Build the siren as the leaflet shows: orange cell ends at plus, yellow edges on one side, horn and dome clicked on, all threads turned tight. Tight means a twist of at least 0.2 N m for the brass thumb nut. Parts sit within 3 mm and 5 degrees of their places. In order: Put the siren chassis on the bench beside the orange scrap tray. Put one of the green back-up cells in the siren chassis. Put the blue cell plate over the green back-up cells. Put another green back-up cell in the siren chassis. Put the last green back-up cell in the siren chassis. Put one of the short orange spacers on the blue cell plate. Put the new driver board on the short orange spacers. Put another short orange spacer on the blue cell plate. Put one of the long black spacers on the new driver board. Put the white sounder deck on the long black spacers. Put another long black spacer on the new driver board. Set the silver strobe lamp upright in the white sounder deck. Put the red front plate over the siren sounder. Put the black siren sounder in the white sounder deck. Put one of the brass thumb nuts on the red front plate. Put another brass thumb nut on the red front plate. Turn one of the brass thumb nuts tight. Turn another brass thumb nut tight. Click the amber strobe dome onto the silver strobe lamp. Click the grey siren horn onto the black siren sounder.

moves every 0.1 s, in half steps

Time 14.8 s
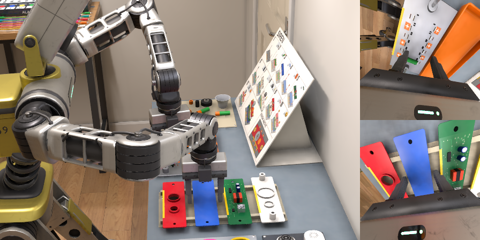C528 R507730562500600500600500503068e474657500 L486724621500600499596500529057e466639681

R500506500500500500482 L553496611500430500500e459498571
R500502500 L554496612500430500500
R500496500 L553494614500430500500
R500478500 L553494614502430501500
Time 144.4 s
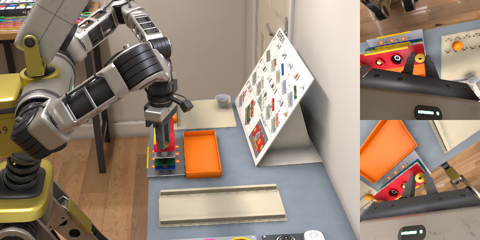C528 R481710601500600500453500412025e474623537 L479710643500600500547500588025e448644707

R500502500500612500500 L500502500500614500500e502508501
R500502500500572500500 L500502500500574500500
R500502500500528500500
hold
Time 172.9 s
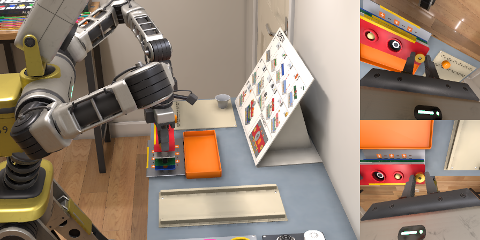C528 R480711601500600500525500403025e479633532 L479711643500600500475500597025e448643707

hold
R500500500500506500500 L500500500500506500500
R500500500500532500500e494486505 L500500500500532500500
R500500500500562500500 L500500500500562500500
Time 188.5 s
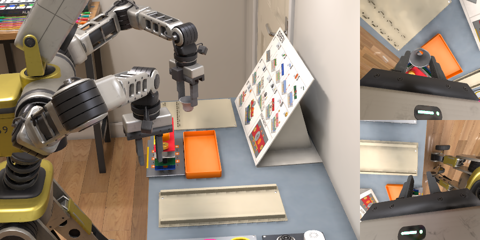C528 R474696558500600500405500470034e450623492 L496703653500600500563500422049e449649708

L438466399499496502500e525464466
L440470401499496502500e529466462
L444476408499496502500
L456484429
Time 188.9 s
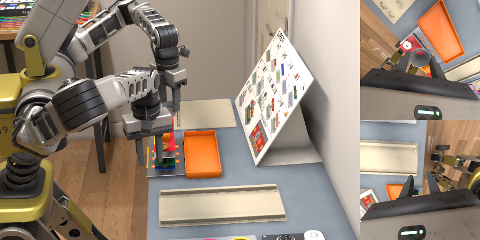C528 R474696558500600500405500470034e450623492 L484698633500600500565500424049e455642700

L469492452498498499500
L481496470
L490500483
L496506492
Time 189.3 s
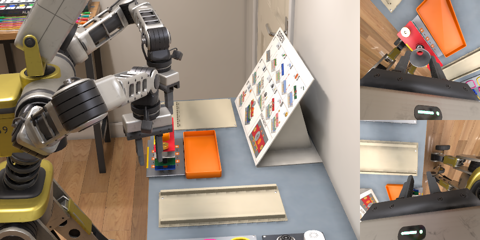C528 R474696558500600500405500470034e450623492 L480697627500600500565500424049e458640696

L501510498
L502510501
L502506501
L500504500
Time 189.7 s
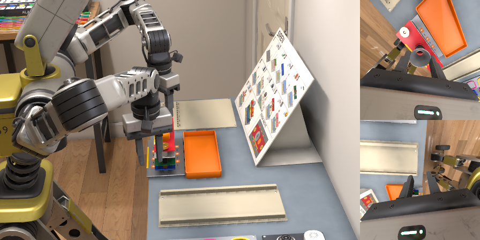C528 R474696558500600500405500470034e450623492 L480699627500600500565499424049e458641696

hold
hold
hold
L499510502
L499522502
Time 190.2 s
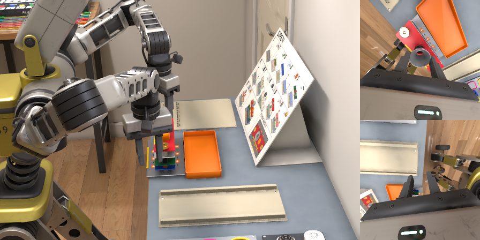C528 R474696558500600500405500470034e450623492 L480700627500600500565500424049e458642696

L499530502
L500530500
L500520500
L500510500
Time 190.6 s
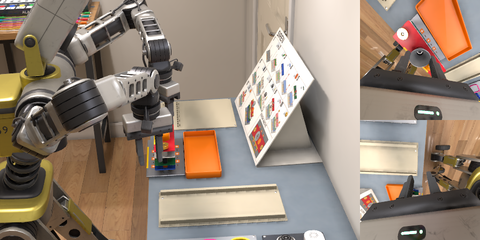C528 R474696558500600500405500470034e450623492 L480705627500600500565499424049e459644696

hold
hold
L500512500
L500520500
L500526500
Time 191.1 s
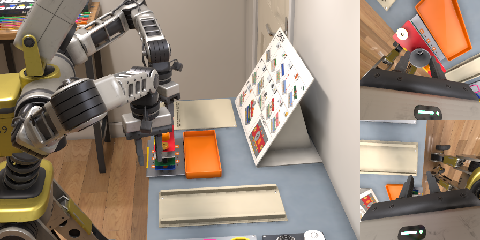C528 R474696558501600500405500470034e450623492 L480706627501600500565499424049e459645696

L500530500
hold
L499528502
L499526502
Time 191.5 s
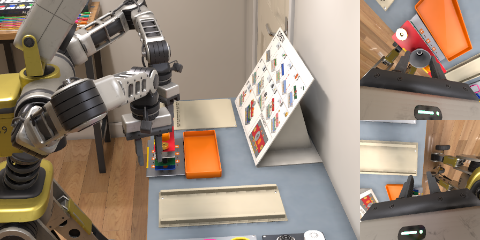C528 R474696558500600500405500470034e450623492 L480706627502600499565498424049e460645696

hold
L499522502
L499514502
L499506502
L499500502
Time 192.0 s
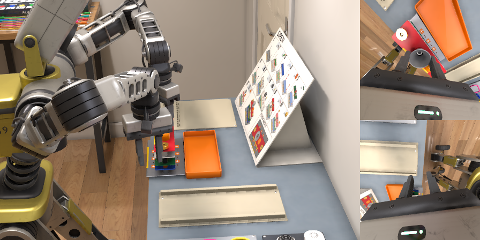C528 R474696558500600500405500470034e450623492 L480707627501600499565498424049e459645697

L499496502e499492497
Le499492497
hold
hold
L499496502501498503513
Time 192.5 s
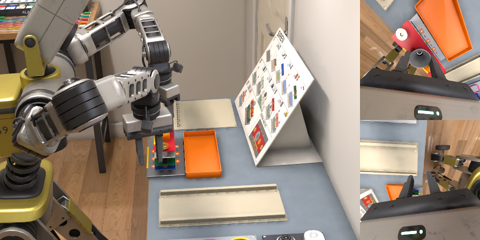C528 R474696558500600500405500470034e450623492 L480707627501600499565498424049e459644697

hold
L500496500
L501498498502500501500
L500484500
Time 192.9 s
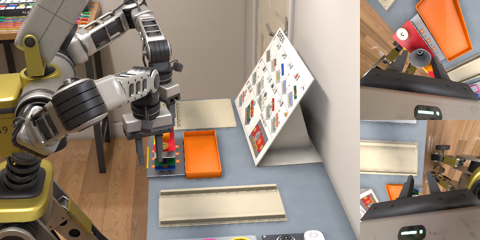C528 R474696558500600500405500470034e450623492 L480706627500600499566500425062e459644696

L500458500
L495448525
L483460571
L475474607e419508580
